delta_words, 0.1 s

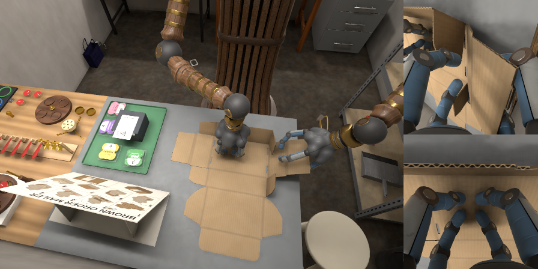R 89 842 422, 0 100 0, 56 0 -83, 29, tips 0 -25 178, 24 -1 178, 0 24 179, -24 -1 179. L 303 800 367, -60 79 11, 68 43 59, 49, tips 0 35 179, 34 0 179, 0 -34 179, -35 0 178. Base. Camera 862, -3 86 50, 100 4 0

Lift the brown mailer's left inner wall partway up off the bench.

R right 2 down 16 away 1 tipaway 0 open 12t500497502i506504503m500507503r495508503 L left 15 up 31 away 2 tipnear 1 tipright 8 open 1t500500500i500500500m500500500r500500501 B500500500
